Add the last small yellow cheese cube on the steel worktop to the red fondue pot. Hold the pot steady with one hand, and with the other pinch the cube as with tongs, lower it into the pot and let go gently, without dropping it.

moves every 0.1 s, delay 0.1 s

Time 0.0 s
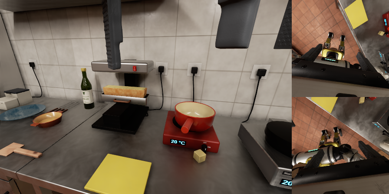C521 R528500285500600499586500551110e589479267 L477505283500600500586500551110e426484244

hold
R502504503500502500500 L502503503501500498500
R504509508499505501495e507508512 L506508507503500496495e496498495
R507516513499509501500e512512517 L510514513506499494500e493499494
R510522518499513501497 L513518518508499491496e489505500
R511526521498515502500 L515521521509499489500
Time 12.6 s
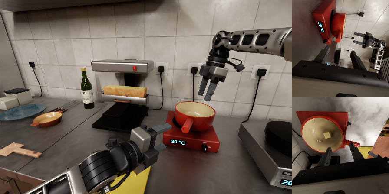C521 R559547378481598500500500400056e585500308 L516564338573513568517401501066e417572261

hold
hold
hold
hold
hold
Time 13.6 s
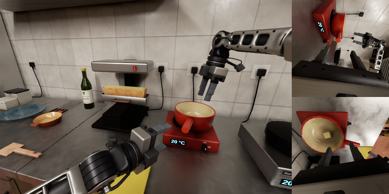C521 R559547378481598500500500400056e585500308 L516564338573513568517401501066e417572261

hold
hold
hold
hold
hold
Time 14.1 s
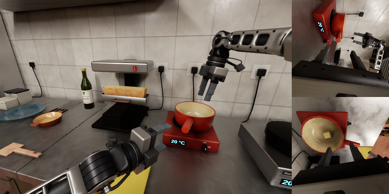C521 R559547378481598500500500400056e585500308 L516564338573513568517401501066e417572261

done
